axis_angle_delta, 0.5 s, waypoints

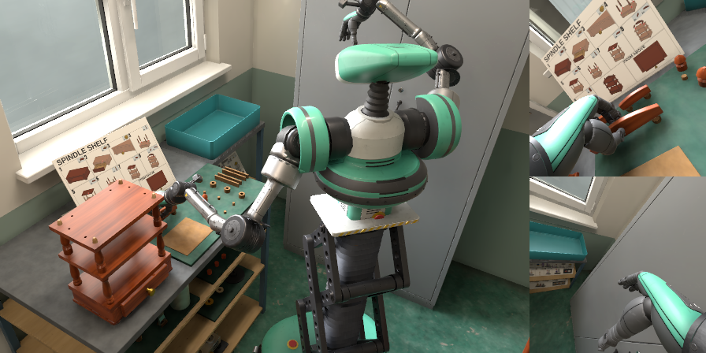R 556 -169 570, 0 0 -100, 100 0 0, 96, tips 15 -12 123, 21 106 124, 4 106 125, -13 107 122, -28 104 102. L 332 603 55, 11 11 -99, -70 -69 -16, 6, tips 17 -41 121, 23 -62 124, 4 -62 123, -10 -40 66, -22 -39 59. Base. Camera -981 619 1112, 79 -24 -57, -27 -96 3

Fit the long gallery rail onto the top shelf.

right position: 0.0 0.0 0.0
left position: -1.4 6.6 18.1; rotation: -0.49 0.08 -0.87 5.7; gripper: 0.0; thumb: 0.1 -0.8 -0.3; index: -0.1 0.3 -0.2; middle: 0.0 0.3 -0.2; ring: 0.0 0.0 0.0; little: 0.0 0.0 0.0
